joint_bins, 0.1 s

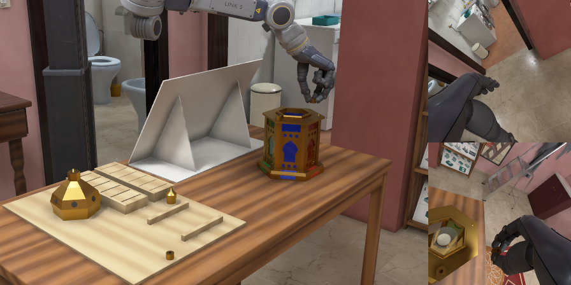R joints 67 66 -96 74 74 -42 -10, 562 -352 231, 0 -1 -100, 95 30 0, 6, tips 15 38 124, 23 58 125, 6 59 125, -10 42 56, -22 42 51. L joints 79 20 -11 119 9 -102 -3, 244 548 355, 0 0 -100, -50 -86 0, 96, tips 15 12 123, 21 -106 124, 4 -106 125, -13 -107 122, -28 -104 102. Torso joints 792. Base. Camera 283 -1621 553, 3 94 -33, 100 -3 1

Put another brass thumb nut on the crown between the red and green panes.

117 126 136 115 147 118 92 0 128 128 128 128 128 128 128 128 128 128 128 128 128 128 128 128 128 128 128 128 128 128 255 128 128 128 128 128 128 128 128 128 128 128 128 128 128 128 128 128 128 128
